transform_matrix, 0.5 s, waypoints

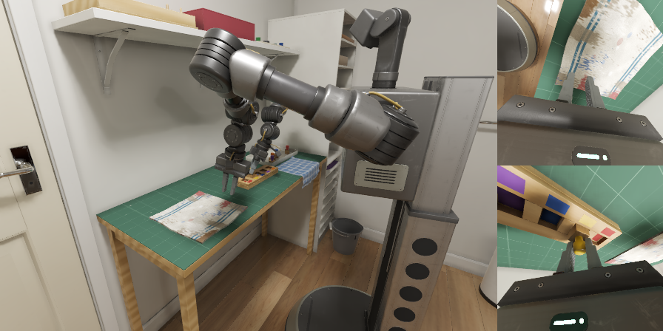R 532 -194 843, 38 22 -90, -50 86 0, 20. L 497 130 891, 20 0 -98, 98 0 20, 22. Base. Camera 158 826 1263, 33 -88 -34, -94 -35 0
right matrix: -0.776 -0.504 0.379 0.532 -0.453 0.864 0.220 -0.194 -0.438 -0.001 -0.899 0.843; gripper: 0.020
left matrix: 0.000 0.979 0.204 0.497 1.000 0.001 -0.005 0.130 -0.005 0.204 -0.979 0.891; gripper: 0.022
base: 0.000 0.000 0.000

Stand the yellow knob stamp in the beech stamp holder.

right matrix: -0.777 -0.504 0.378 0.532 -0.453 0.864 0.220 -0.194 -0.437 0.000 -0.899 0.841; gripper: 0.045
left matrix: 0.000 0.979 0.203 0.497 1.000 0.001 -0.005 0.130 -0.005 0.203 -0.979 0.891
